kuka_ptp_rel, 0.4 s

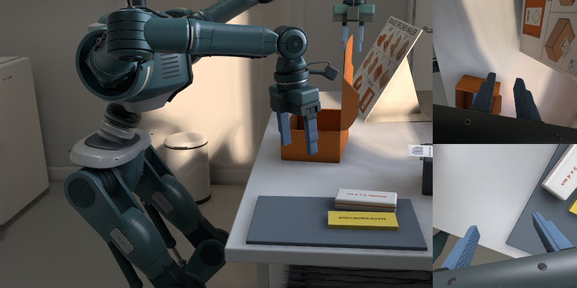R joints 121 53 -123 93 -73 77 -12, 504 -313 938, 8 4 -100, 71 -70 3, 79. L joints 121 32 -118 61 -56 93 -66, 563 249 1049, -2 -11 -99, 100 -1 -2, 28. Torso joints 311. Base. Camera 693 -1413 1296, -30 90 -30, 95 30 -5

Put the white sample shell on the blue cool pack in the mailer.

R: PTP_REL {A1 -9.14, A2 -9.83, A3 0.66, A4 -26.85, A5 3.68, A6 -3.18, A7 15.31}
L: PTP_REL {A1 0.05, A2 0.05, A3 0.00, A4 0.12, A5 -0.01, A6 -0.03, A7 0.05}
